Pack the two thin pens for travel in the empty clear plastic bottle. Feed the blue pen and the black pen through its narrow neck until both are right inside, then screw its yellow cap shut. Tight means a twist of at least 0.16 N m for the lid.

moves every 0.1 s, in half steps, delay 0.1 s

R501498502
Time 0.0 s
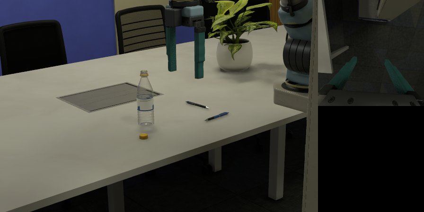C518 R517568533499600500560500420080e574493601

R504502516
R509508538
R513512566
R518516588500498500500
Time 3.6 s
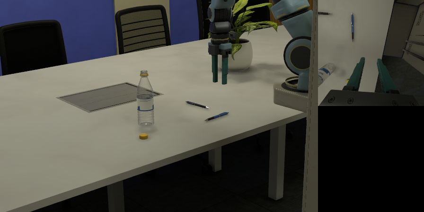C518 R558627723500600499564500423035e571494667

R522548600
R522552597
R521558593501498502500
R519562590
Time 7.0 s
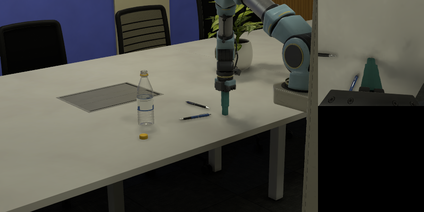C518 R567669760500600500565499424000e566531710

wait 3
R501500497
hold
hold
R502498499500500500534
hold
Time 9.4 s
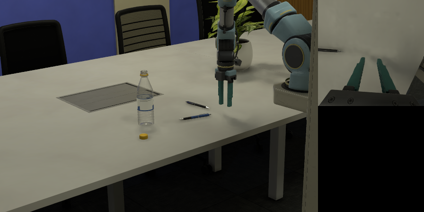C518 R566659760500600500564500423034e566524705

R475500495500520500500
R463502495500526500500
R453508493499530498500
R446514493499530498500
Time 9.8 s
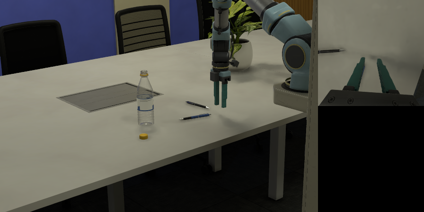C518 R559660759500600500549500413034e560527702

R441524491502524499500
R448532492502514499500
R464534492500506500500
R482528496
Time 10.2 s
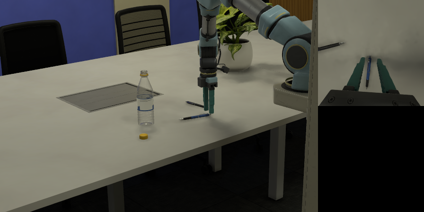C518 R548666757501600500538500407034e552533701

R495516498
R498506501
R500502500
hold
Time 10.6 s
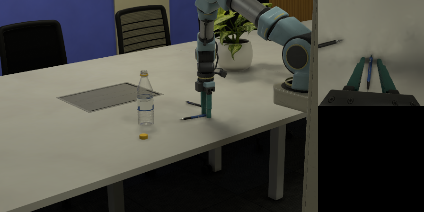C518 R547669757501600500538500407034e551535701

hold
R502498499500500500466
hold
hold
hold
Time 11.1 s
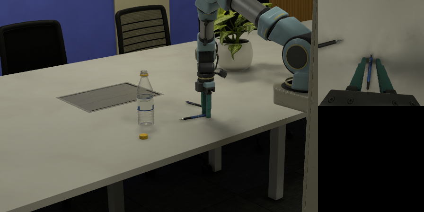C518 R547669757501600500538500407018e551535701

hold
hold
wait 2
R499476498502498499500
R496450497503494496500
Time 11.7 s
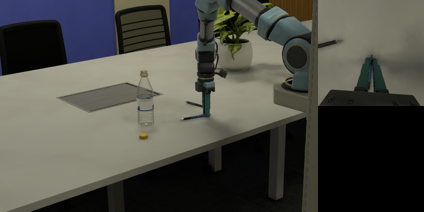C518 R547668757501600500538500407009e551534700

R492430498505486488500e475466450
R488424495508478482500e461470432
R483426493511474478500
R484434495513472477500
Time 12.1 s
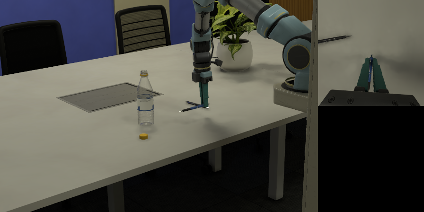C518 R545654757509599506549500413009e545527688

R482438496515472478500
R479440495516472480500
R476440493516472480500
R473440492516472480500
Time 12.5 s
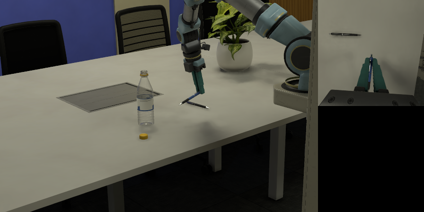C518 R541641756522595520566500425009e539523673

R470438491520472482500e471490420
R468438492520470482500
R466440491521470484500
R464440492522472486500
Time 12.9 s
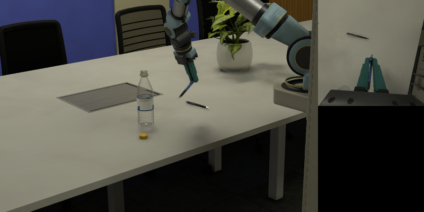C518 R534627754528588538581500441009e534520656

R461440491522472486500
R460442490523472488500
R459442490524472489500
R459442490524472489500
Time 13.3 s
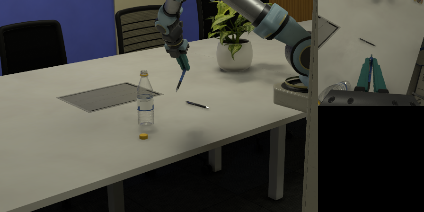C518 R525615752526577558591500460009e532519640

R458446489525472491500
R456448490526472493500e490520422
R456448490525472496500e489524424
R456448490525472496500e491524428
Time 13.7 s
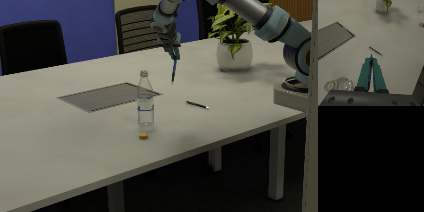C518 R516604750516564575598499479009e530522624

R458452489526472497500e493528431
R457454487527472499500
R457456487527472499500
R459460488527472499500
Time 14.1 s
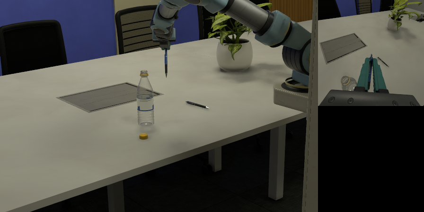C518 R506593747500548587600500500009e529529610

R460462490526472502500
R462464489525472505500
R465468489526472506500
R467472488526472506500
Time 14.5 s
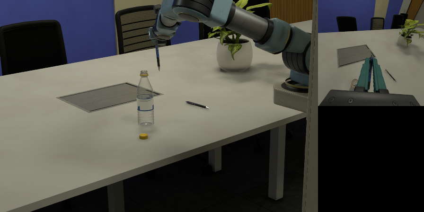C518 R497586744480531593598499521009e525542600

R468476490524472507500
R469478489524470510500
R475484491522472511500
R476488490521474509500
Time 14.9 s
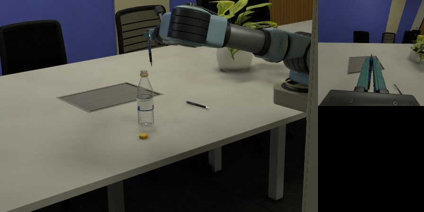C518 R490581742459512591591500541009e521559596

R480496493516480509500
R486504496511486508500
R495506498
R500502500503498501500
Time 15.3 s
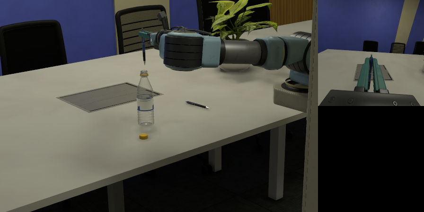C518 R487580741447500585585500553009e518571597

hold
R503498501
hold
hold
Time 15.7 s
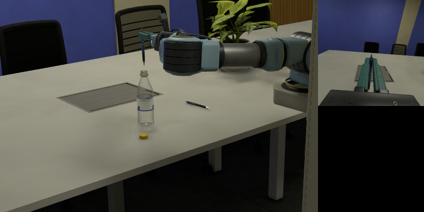C518 R487580741447500585585499553009e518571597

R500514500
R500530500498500501500e497520504
R501538502e497526499
R503542501e494536501
R502558499
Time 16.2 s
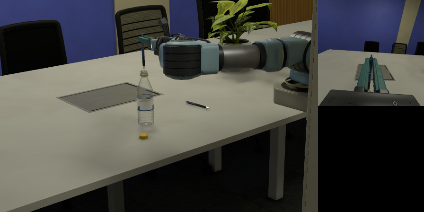C518 R486587741447500585585500553009e518578597

R500572500
R500584500
R503582501
R503566501
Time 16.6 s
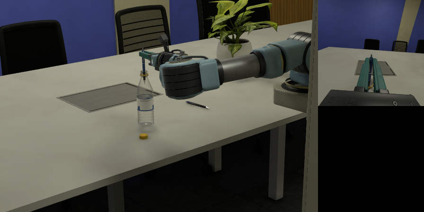C518 R486603741447500585585500553009e519595597

R503546501
R502524499
R502510499500500500525
R500504500
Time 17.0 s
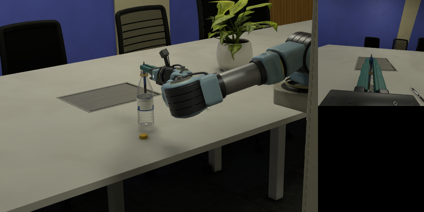C518 R487612740447500585585500553009e520602597

R500500500
hold
hold
hold
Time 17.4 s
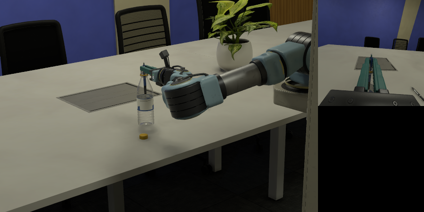C518 R486612740447500585585500553015e520602597

hold
hold
hold
hold
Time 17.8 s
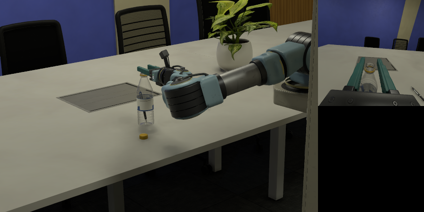C518 R486612740447500585585500553034e520602597

R506478499496500497500e492458502
R513458500491500496500e485416506
R521456509484498491500e478370523
R527468520475496484500
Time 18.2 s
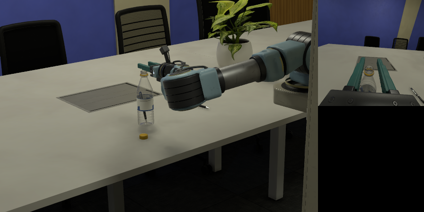C518 R488607740447505585585500553034e517586599

R532480530469496480500
R533492537468496479500
R535500545468496479500
R536510551468496479500
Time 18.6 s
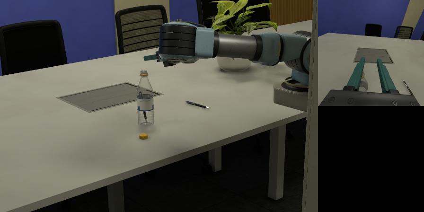C518 R495604747447531579583500555034e516553615

R540518558468496479500
R544524560467496477500
R546530564467496477500e534430618
R545534567470494478500
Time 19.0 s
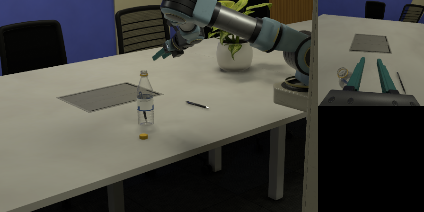C518 R503608760452556567582500558034e522534639

R545540567470494478500
R548544568470496478500
R548552568469496476500e517524609
R545556567469496476500e511548605
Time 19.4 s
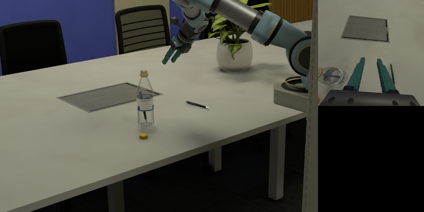C518 R513617775461577551580501561034e528533664

R545558562471496475500e510562604
R544560560472494477500e515570601
R541564555472494477500
R539566552472496477500
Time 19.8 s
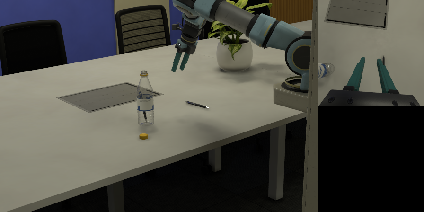C518 R522630789475592531577500563034e531548686

R534566546472496477500
R531566540472496477500
R527572533474496477500
R522576529479496482500
